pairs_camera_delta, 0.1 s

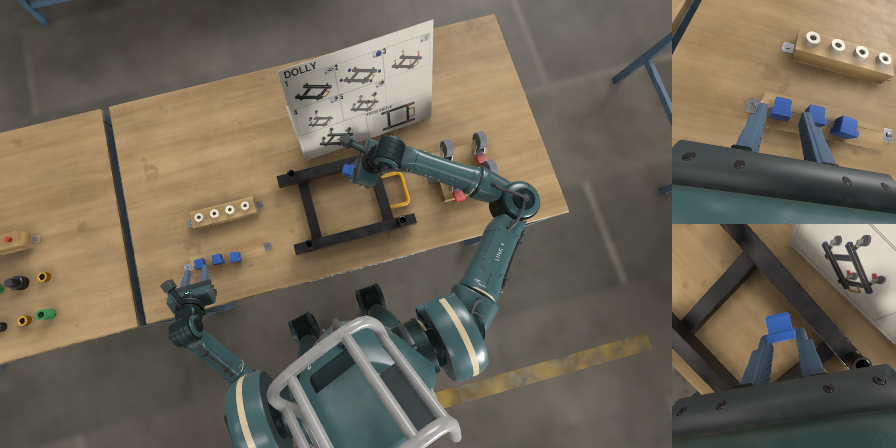R 51 -144 1059, -33 8 94, 26 -95 17, 28. L -388 135 1067, -18 -55 82, 96 -26 4, 39. Base. Camera 1990, 0 -17 -98

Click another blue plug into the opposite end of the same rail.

R: position x=+48 y=-29 z=+5 rotation rx=+0.0 ry=-1.1 rz=-8.9 grip=-28 | L: position x=+0 y=+0 z=+1 rotation rx=+0.0 ry=+0.0 rz=+0.0 | base forward=+0 left=+0 turn_left=+0.0
